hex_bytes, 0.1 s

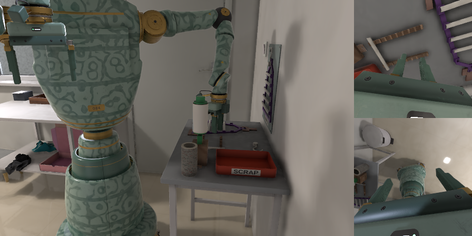R -314 77 589, 0 100 0, -94 0 -35, 110. L 167 353 981, -1 100 0, 65 0 76, 33. Base. Camera 416, 0 30 96, 100 1 0

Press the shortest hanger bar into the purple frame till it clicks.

8008008008008008000007C870680780F7EC6ABB24800800800
